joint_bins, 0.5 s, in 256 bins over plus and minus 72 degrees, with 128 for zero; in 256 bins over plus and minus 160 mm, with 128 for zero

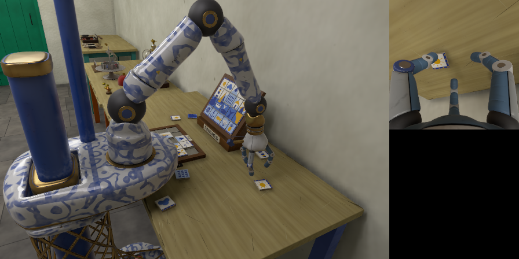R joints 12 36 -1 115 -3 21 -47, 501 -108 63, 14 -6 -99, 79 61 7, 72, tips 0 -44 147, 38 22 147, -38 22 146. Torso joints 585. Base. Camera -67 -715 626, 39 79 -47, 90 -43 4

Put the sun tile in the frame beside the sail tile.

145 138 137 111 123 137 105 129 128 128 128 128 128 128 128 128 128 128 128 128 128
